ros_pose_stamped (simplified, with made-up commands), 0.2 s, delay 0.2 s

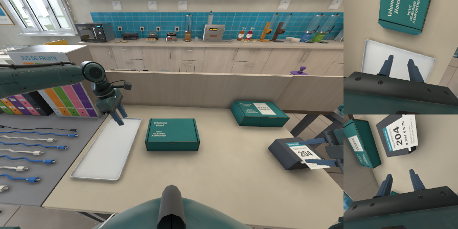R 331 -448 160, 53 5 -85, -85 -6 -53, 46. L 495 213 158, 0 -21 -98, -100 1 0, 40. Base. Head 0 40. Camera 114 0 502, 77 0 -64, 0 -100 0
right_pose: {position: {x: 0.3314, y: -0.4475, z: 0.1600}, orientation: {x: -0.704, y: 0.654, z: -0.184, w: 0.205}}
right_gripper: {position: 0.0464}
left_pose: {position: {x: 0.4954, y: 0.2134, z: 0.1576}, orientation: {x: 0.698, y: -0.708, z: 0.074, w: 0.073}}
left_gripper: {position: 0.0400}
base: {forward: 0.0000, left: 0.0000, turn_left: 0.000}
head: {pan: -0.001, tilt: 0.699}

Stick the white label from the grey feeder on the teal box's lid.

right_pose: {position: {x: 0.3062, y: -0.5313, z: 0.1433}, orientation: {x: -0.698, y: 0.633, z: -0.223, w: 0.248}}
left_pose: {position: {x: 0.4954, y: 0.2133, z: 0.1576}, orientation: {x: 0.698, y: -0.708, z: 0.074, w: 0.072}}
head: {pan: -0.001, tilt: 0.701}
